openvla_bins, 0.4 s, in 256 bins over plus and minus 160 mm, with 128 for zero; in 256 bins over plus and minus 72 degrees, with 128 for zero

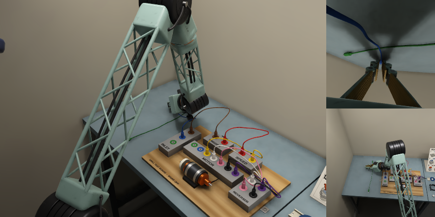R 50 -22 1625, -22 3 97, -96 19 -22, 11. Camera 897, -4 -84 -55

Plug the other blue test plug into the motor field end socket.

129 102 71 127 124 128 0
